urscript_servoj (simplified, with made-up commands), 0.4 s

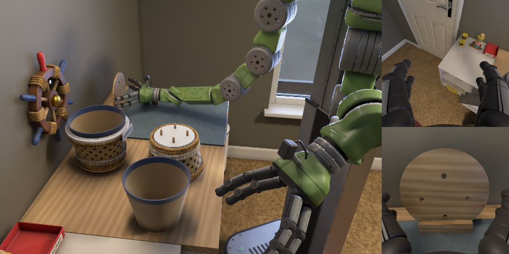R joints 55 8 16 50 131 -34 -27, 533 -656 892, 86 -50 0, -50 -86 0, 126, tips 18 -101 127, 18 102 129, -18 102 129, -18 -102 129. L joints 44 -9 84 59 69 -111 96, 561 469 1176, 79 0 -62, 0 -100 0, 126, tips 18 74 147, 18 -74 147, -18 -74 147, -18 74 147. Torso joints 735. Base. Camera 811 809 1613, -33 -78 -53, -92 38 2
right: servoj([0.9545, 0.1359, 0.2797, 0.8667, 2.2856, -0.5932, -0.4744])
right: rq_move(0)
right: set_thumb([0.018, -0.101, 0.127])
right: set_index([0.018, 0.102, 0.129])
right: set_middle([-0.018, 0.102, 0.129])
right: set_ring([-0.018, -0.102, 0.129])
left: servoj([0.7711, -0.1548, 1.4657, 1.0267, 1.2104, -1.9376, 1.6761])
left: rq_move(0)
left: set_thumb([0.018, 0.074, 0.147])
left: set_index([0.018, -0.074, 0.147])
left: set_middle([-0.018, -0.074, 0.147])
left: set_ring([-0.018, 0.074, 0.147])
set_torso([0.735])
set_base([0.000, 0.000, 0.0000])

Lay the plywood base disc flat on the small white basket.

right: servoj([0.9386, 0.2182, 0.2305, 0.8124, 2.3346, -0.5923, -0.5275])
right: set_thumb([0.018, -0.100, 0.128])
right: set_index([0.018, 0.101, 0.129])
left: servoj([0.7716, -0.1558, 1.4664, 1.0274, 1.2108, -1.9380, 1.6766])
set_base([0.000, 0.000, 0.0001])
